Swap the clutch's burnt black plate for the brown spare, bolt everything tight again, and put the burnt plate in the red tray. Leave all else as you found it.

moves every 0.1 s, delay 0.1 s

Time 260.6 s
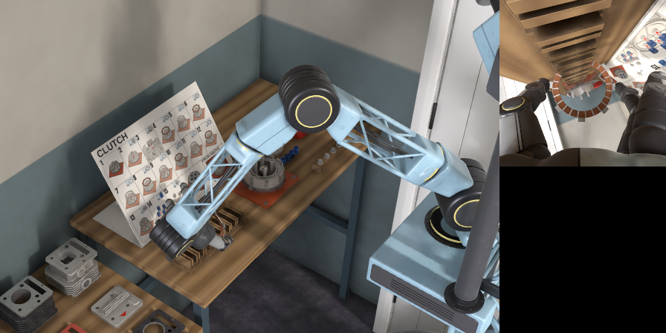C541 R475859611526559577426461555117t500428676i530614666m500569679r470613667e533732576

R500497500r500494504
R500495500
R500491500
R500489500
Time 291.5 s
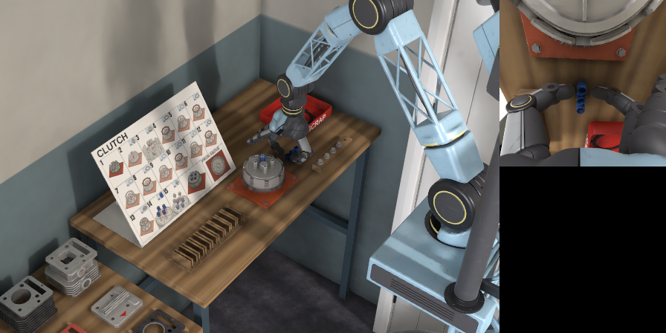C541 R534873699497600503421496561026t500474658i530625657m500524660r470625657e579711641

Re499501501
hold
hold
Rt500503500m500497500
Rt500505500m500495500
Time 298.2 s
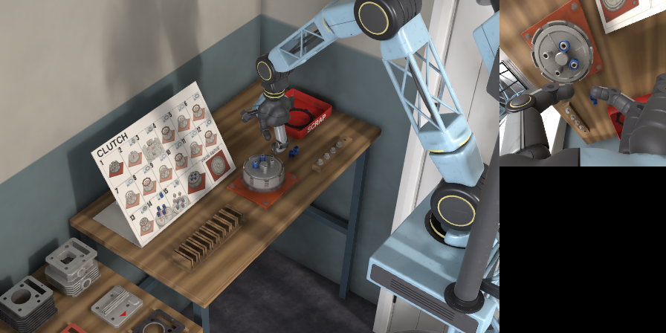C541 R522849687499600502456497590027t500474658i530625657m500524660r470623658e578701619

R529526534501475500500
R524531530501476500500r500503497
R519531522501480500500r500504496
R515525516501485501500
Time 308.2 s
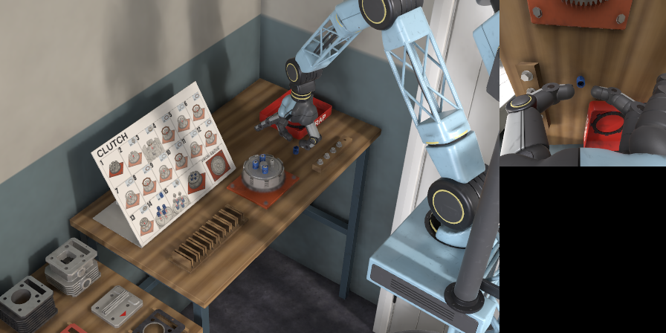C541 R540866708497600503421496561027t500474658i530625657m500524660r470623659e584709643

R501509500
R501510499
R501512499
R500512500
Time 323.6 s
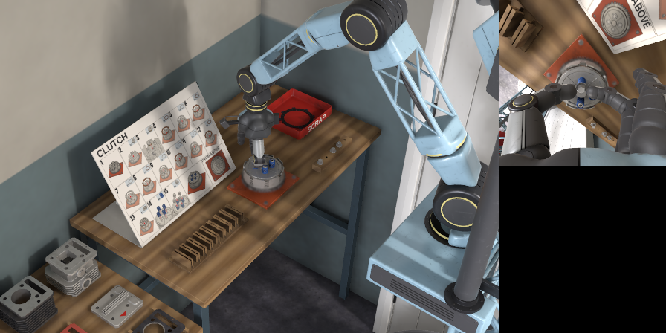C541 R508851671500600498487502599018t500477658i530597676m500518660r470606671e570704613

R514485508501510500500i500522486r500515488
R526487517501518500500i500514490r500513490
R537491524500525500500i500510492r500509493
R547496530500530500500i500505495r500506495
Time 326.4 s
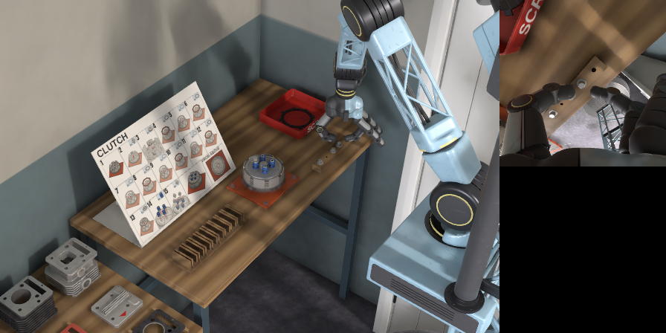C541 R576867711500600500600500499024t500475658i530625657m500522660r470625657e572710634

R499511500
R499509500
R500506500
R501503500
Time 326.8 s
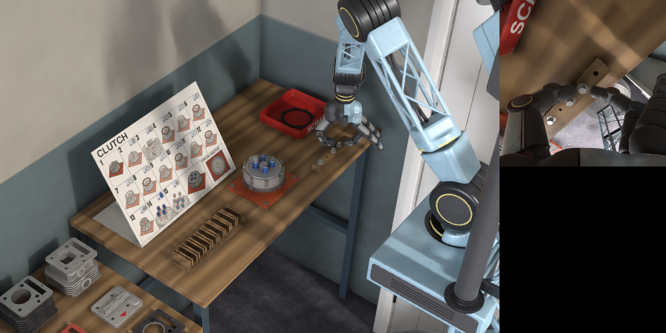C541 R576871711500600500600500499024t500475658i530625657m500522660r470625657e571712636

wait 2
Rt500503500m500497500
Rt500504500m500496500
hold
Rt500504500m500496500
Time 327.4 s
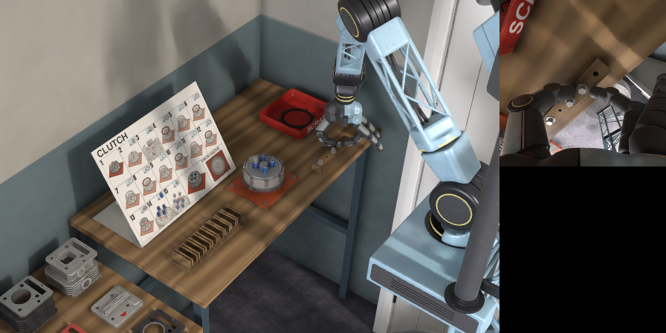C541 R576871711500600500600500499020t500477658i530625657m500520660r470625657e571713637

Rm500496500
Rt500503500m500496500
Rt500503501m500496501
Rt500499500m500500501
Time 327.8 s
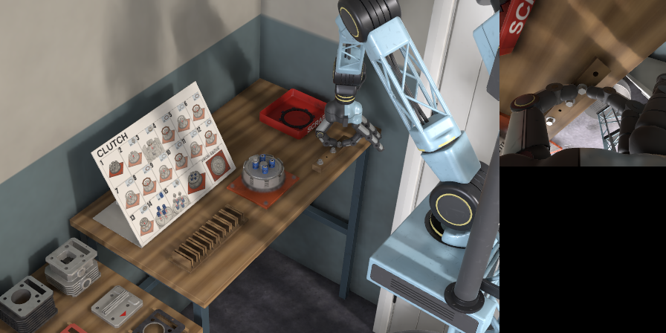C541 R576871711500600500600500499013t500480657i530625657m500516659r470625657e571713637

Rt500501499i500497502m500497498r500497503
Rt500502498i500493506m500495497r500493506
Ri500493506
R500499500t500504499i500492506m500494498r500492506
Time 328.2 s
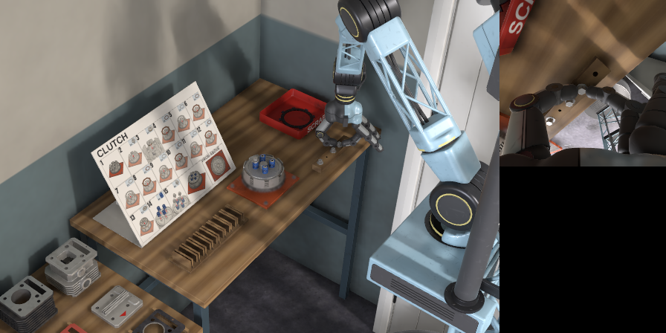C541 R576871711500600500600500499012t500480657i530621660m500515660r470621660e571713637

R500496500i500492506r500492506
R500492500i500492506r500492506
R500488499t500504498i500492505m500494497r500492505
R499486499i500492505r500492505
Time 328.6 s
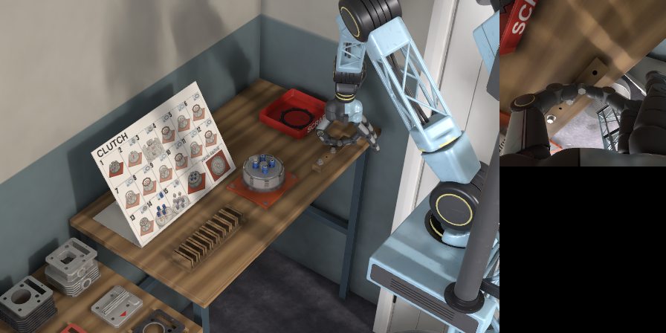C541 R576869711500600500600500499012t500480658i530612667m500515660r470612667e572712636

R497483498500496500500i500492505r500492505
R493480495500490500500i500492505r500492505
R487475491500482500500i500492505r500492505
R481471486500474500500
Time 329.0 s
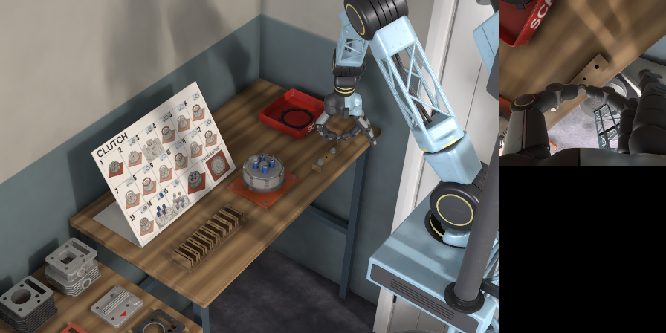C541 R574862710500600500600500508012t500480658i530602673m500515660r470603673e574708631

R475469482499468500500
R472468479499464501500
R467472476499462501500
R462478472499462501500
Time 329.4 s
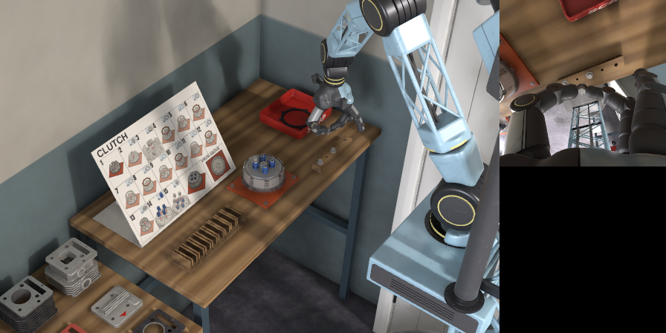C541 R564849702499600500586501552012t500480658i530598676m500515660r470598675e581700622

R454486468499462500500
R448493464499462500500
R445498461499462500500
R445501460499462501500
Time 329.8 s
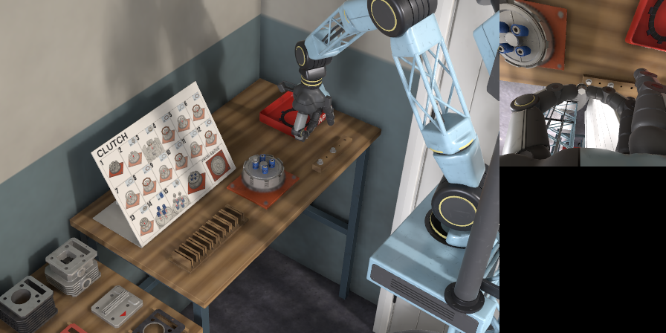C541 R544844689500600499546501589012t500480658i530598676m500515660r470598676e584696615

R449504463499464501500
R456507468499468501500
R467508477499475501500
R480508485499483501500
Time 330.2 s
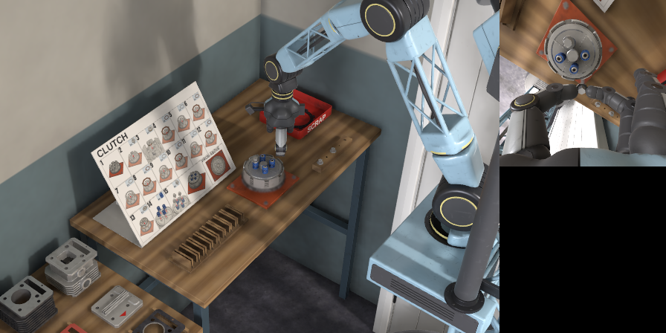C541 R525846675501600498499502600012t500480658i530598676m500515660r470598676e580698612

R491506493499491500500
hold
R499501500
R500500500500501501500
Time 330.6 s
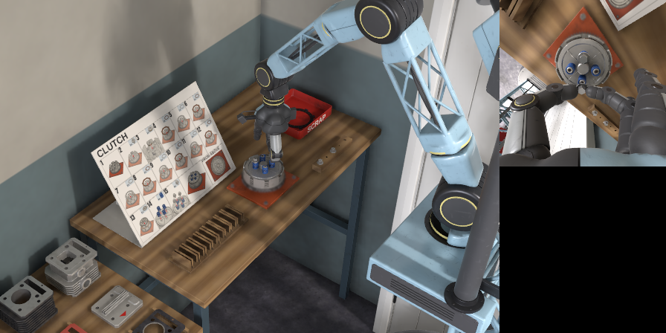C541 R521848672501600497487503599012t500480658i530598676m500515660r470598676e577699612

hold
hold
R501501500499500500500
R501503500
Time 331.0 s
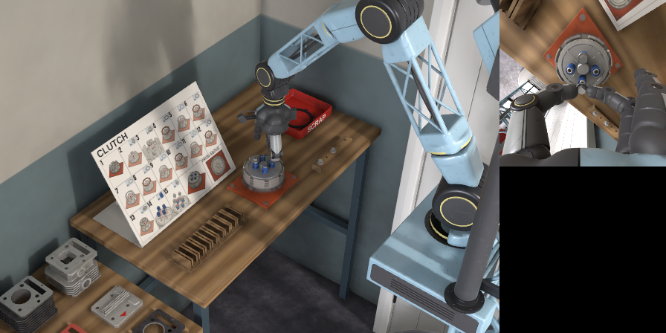C541 R521848672500600497488503599012t500480658i530598676m500515660r470598676e578699613

R501505501499500500500
R500506500499500500500
R500507500
R500507500
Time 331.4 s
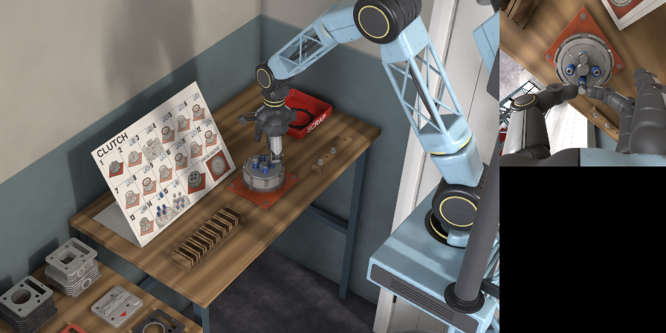C541 R521850672500600496488504599012t500480658i530598676m500515660r470598676e577700614

R501507500
R500505500
hold
Ri500501499r500501499
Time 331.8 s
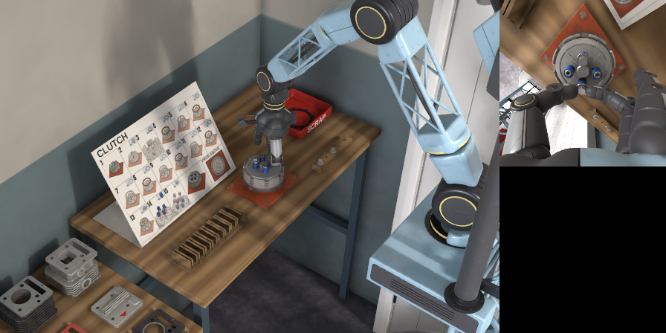C541 R521852672501600495488505599011t500480658i530598676m500515660r470598676e575701615

hold
Ri500500499r500500499
Ri500498500r500498500
Rt500502499i500499500m500497499r500499500
Rt500499500i500501500m500499500r500501500
Rm500501500
hold
R500500500t500498500m500502500
R500498500t500498500m500502500
R501493500t500495500i500503499m500506500r500503499
R501488500i500514492m500507500r500514492
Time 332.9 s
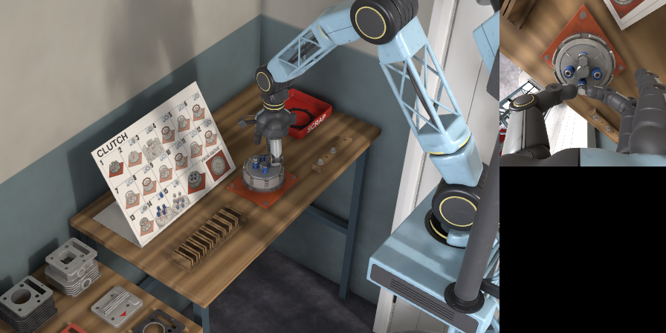C541 R521852672500600495488505599014t500478658i530598675m500516660r470599675e575701615

R500483500t500497500i500516490r500516490
R500481500i500514491r500513491
R500482500i500512491r500511492
R500486500i500511491r500511491
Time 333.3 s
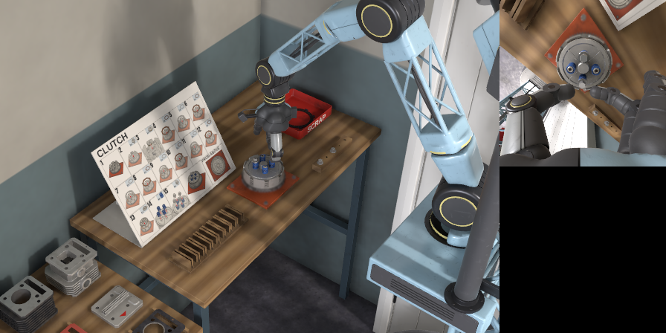C541 R521846672500600496488504599024t500475658i530613666m500523660r470613666e579698613

R500491500i500506495
Ri500505496
Ri500505496r500504496
hold
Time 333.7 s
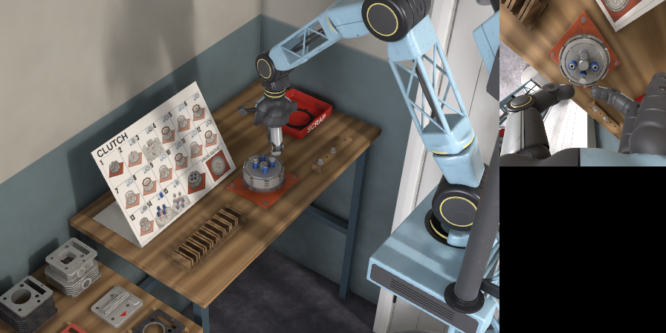C541 R521842672500600496488504599025t500474658i530621660m500523660r470621660e581697611

hold
Rt500498503m500503503
Rt500484514m500517513
Rt500463520m500541520r500505496
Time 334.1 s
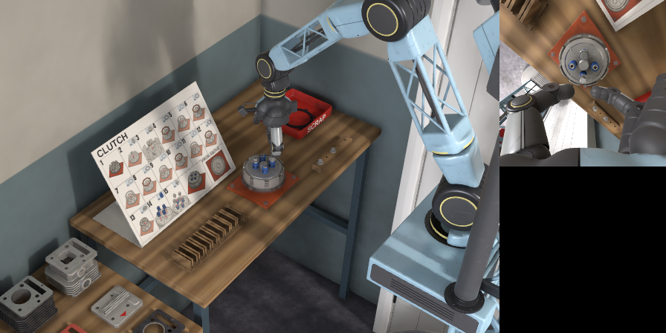C541 R521842672500600495488505599028t500473659i530624657m500524661r470622660e581697611

Rt500446517m500552516
Rt500447507m500546507r500503497
Rt500465499m500528499
Rt500481496m500516497
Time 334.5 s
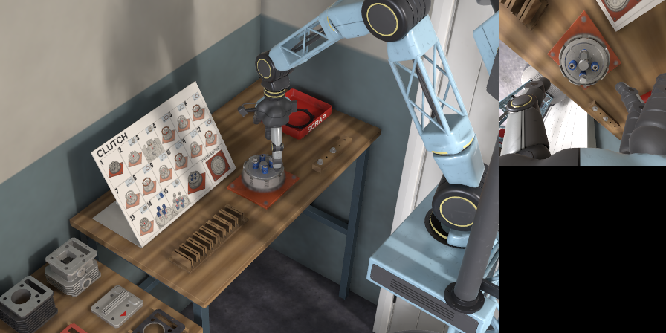C541 R521842672500600495488505599137t500419679i530625657m500579681r470625656e581697612

Rm500508498
hold
R500500500500499500500t500502499m500496499
R500500500500497500500t500506500m500491500
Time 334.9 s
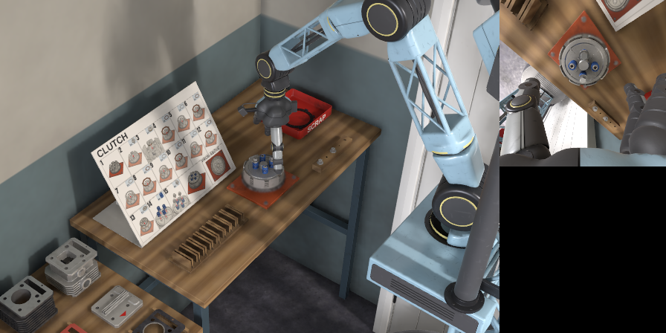C541 R521842672500600495488505599152t500408676i530625657m500590678r470625656e581697612

R500500500500493500500t500509500m500489500
R500500500500489500500t500510500m500490500
R500500500500486500500t500510500m500490500
R500500500500483500500t500508500m500489500
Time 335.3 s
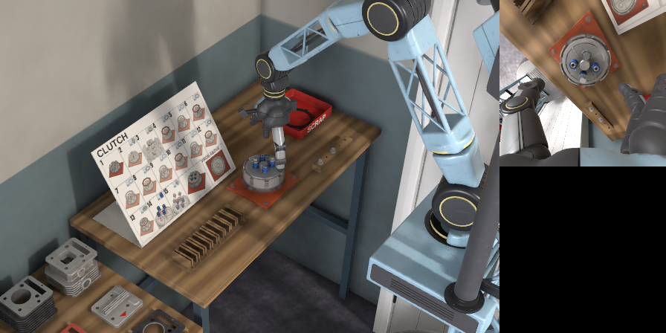C541 R521842672501600496476505597135t500418677i530625657m500577678r470625656e581697612

R500500500500481500500t500507499m500489500
R500500500501481500500t500506499m500489500
R500500500501481500500t500507499m500489500
R500500500500481500500t500508500m500489500
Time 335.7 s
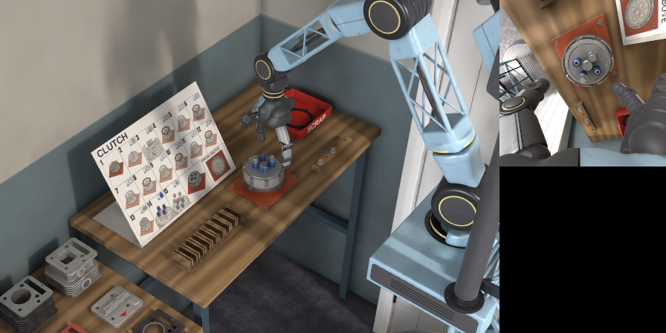C541 R521842672502600497452504588114t500427676i530625657m500564678r470625656e582697613

R500500500500481500500t500508500m500488500
R501500500500481500500t500509500m500488500
R500499499500481500500t500509500m500488500
R500500500500481501500t500509500m500488500
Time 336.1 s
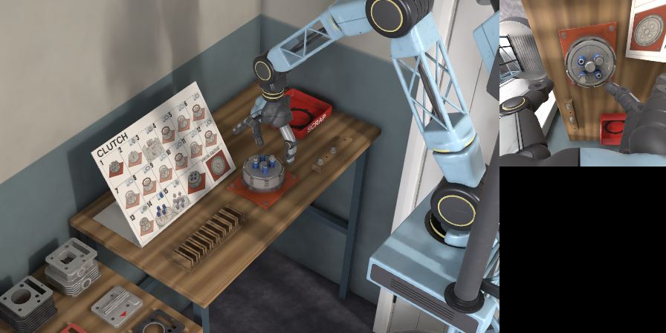C541 R521842672503600497430504571091t500435676i530625657m500550678r470625656e583697615

R500500501500481501500t500510500m500488500
R501500500501481500500t500510500m500488500
R500500499501481500500t500510500m500488500
R500500500500481500500t500509500m500488500
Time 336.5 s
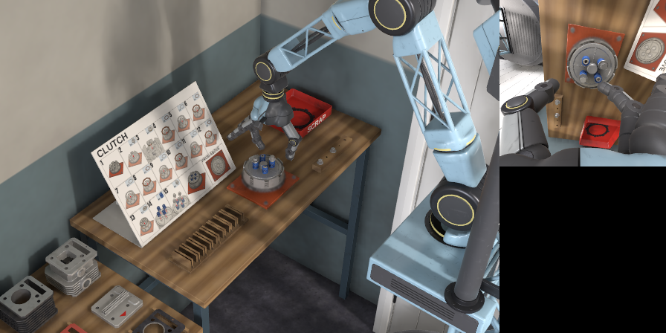C541 R521842672503600499413503549067t500446676i530625657m500536678r470625656e585697616

R500500501500481500500t500510500m500488500
R500500500500481500500t500511500m500488500
R500500499500481500500t500512500m500494500
R501500500500481501500t500512500m500494500
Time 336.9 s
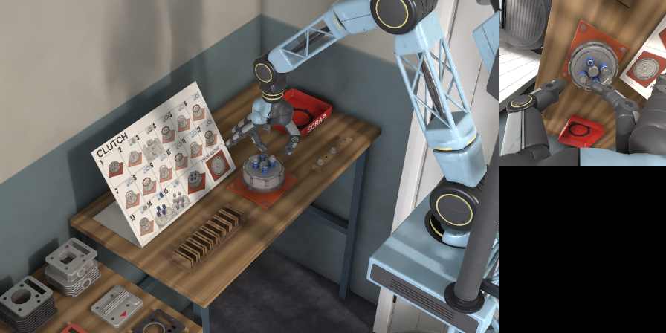C541 R521842672503600500403503524043t500456676i530625657m500523678r470625656e586696618

R501500500500481501500t500512500
R500500500500481500500t500513500
R499500500500481500500t500513500
R499500500500481500500t500506499m500498499
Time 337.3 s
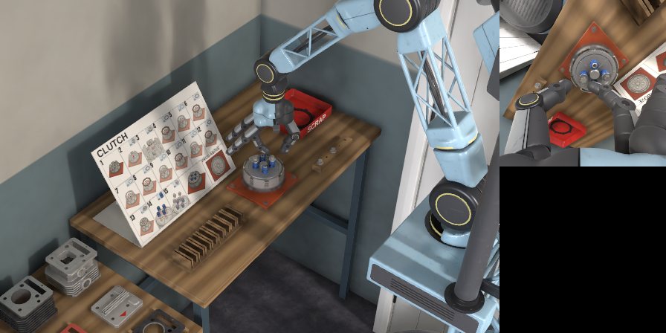C541 R521842672503600500400503497025t500470676i530625657m500519678r470625656e588696619

R501500500500481500500t500506498i500498502m500488496r500497503
R500500500500481501500t500502500i500500499m500499500r500500501
R500500501500481501500t500504500m500502500
R500500500500481500500t500507499i500499501m500495498r500499501
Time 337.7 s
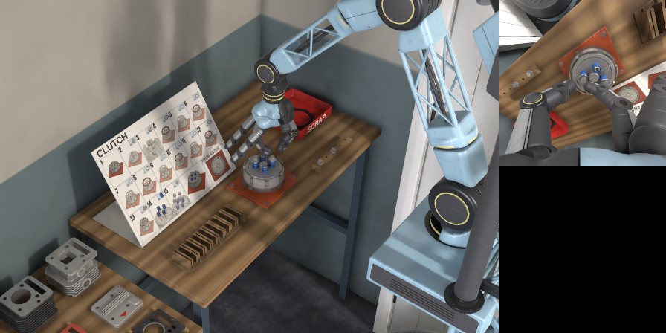C541 R521843672502600501405502470013t500476675i530623658m500513677r470625657e589696621

R501500500500481500500t500500501i500503497m500503501r500500499
R500500500500481500500t500499500i500504496m500502501r500501499
R500500500500481500500t500500501i500504496m500506502r500502498
R500500500499481500500i500505496r500504496
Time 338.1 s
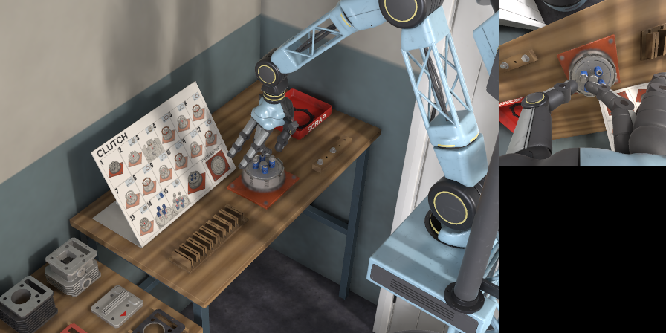C541 R521842672501600501417502445014t500478676i530621660m500516678r470622660e591696622

R500500500499481500500
R501500500500481501500i500504496
R500500500500481501500i500501499r500503498
R500500500500481500500e502500502
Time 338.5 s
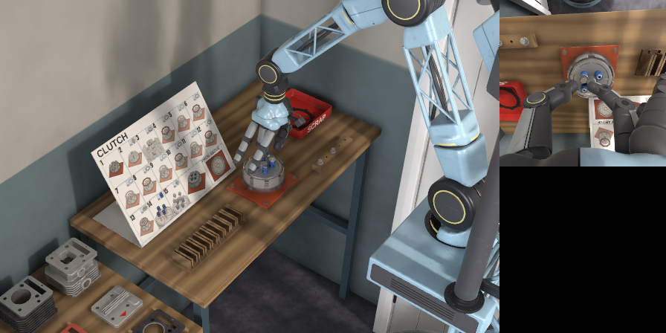C541 R521843672500600501435501424015t500480676i530625657m500518678r470622660e593696624

R500500501500481500500r500503497
R500500499500481500500
R501500499500481500500
R501500500499481500500
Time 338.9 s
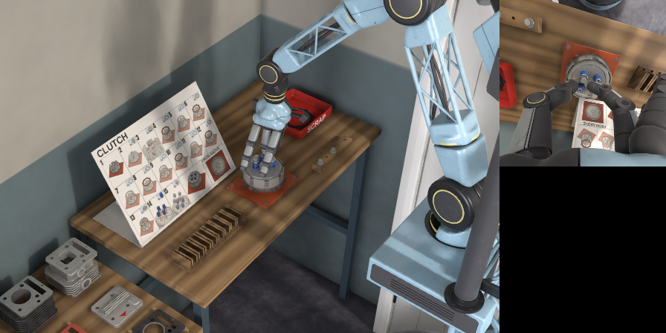C541 R521842672500600501458501409015t500480676i530625657m500518678r470625657e594696625

R500500500499481500500
R500500501500481500500
R500500500500481500500
R500500500500481500500
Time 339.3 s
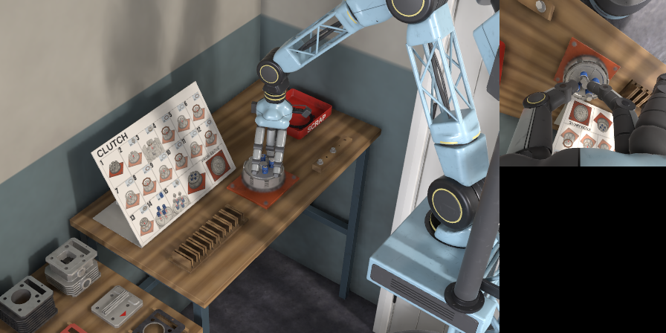C541 R521843672500600500480500402015t500480676i530625657m500518678r470625657e596697628

R500500500500482500500
R500500500500484500500
R500500500500488500500
R500500500500492500500
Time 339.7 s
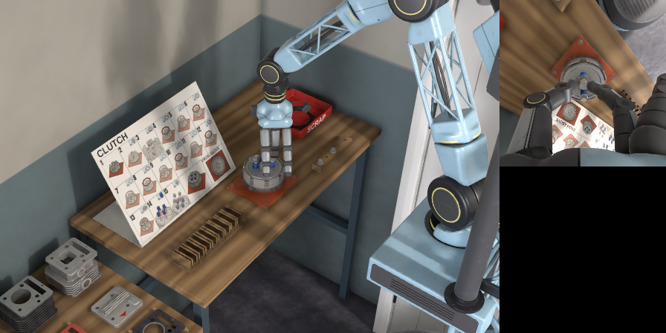C541 R521843672500600500508500400015t500480676i530625657m500518678r470625657e597697630

R500500500500495500500
hold
hold
R500502500
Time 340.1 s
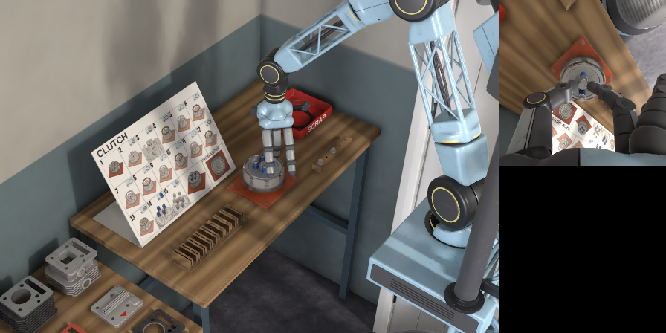C541 R521843672500600500515500401015t500480676i530625657m500518678r470625657e597697631

R500506500499499500500
R500510500
R500512500500498500500
R500510499
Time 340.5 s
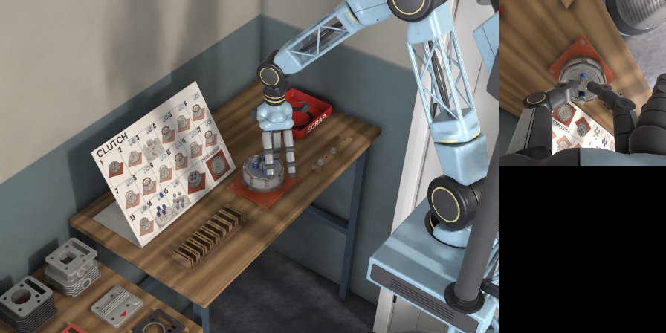C541 R521845672500600499516499401015t500480676i530625657m500518678r470625657e597698632

R500507499
R500504499
hold
hold
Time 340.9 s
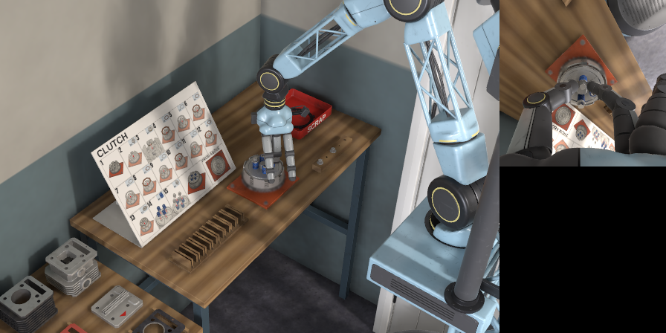C541 R521848672500600500517500401015t500480676i530625657m500518678r470625657e595699633

hold
R500500501500499500500t500502500m500498500
Rt500506500m500495500
R500500500
Rt500506500m500500499
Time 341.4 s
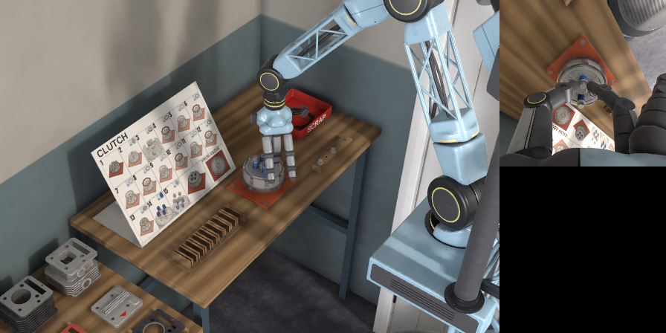C541 R521848672500600500518500402012t500481676i530625657m500517678r470625657e595699633

Rt500502499i500499501m500496498r500499501
R500500500500503500500t500505497i500496504m500491496r500495504
R500500500500520500500t500506497i500493506m500489497r500493506
R500500500500538500500t500507497i500493506m500488496r500493506
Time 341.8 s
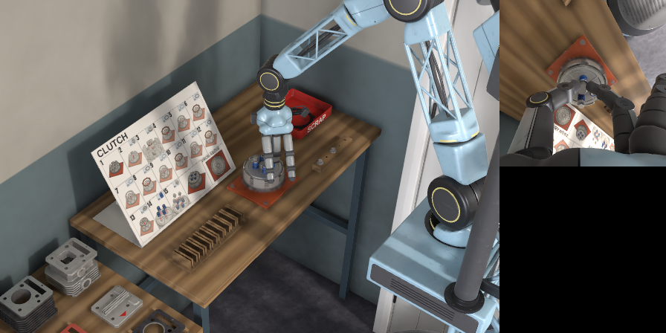C541 R521848672500600500514500401008t500484676i530623658m500515678r470623659e595699633

R500500500500547500500t500508497i500492506m500488496r500492506
R500500500500549500500i500492506m500487495r500492506
R500500500500549500500t500509496i500492506m500487495r500492506
R500500500500549500500t500510496i500492505m500486495r500492505
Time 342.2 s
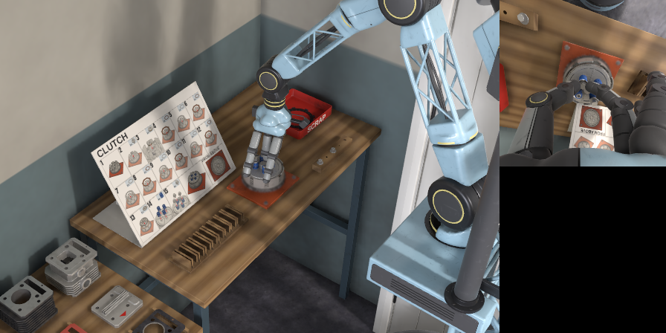C541 R521848672500600500450500413007t500484676i530614666m500514678r470613666e592698629

R500500500500549500500i500492505r500492505
R501500500500549500500i500493504r500492505
R501500500500549500500i500492504r500492505
R500500500500549500500i500493504r500492504
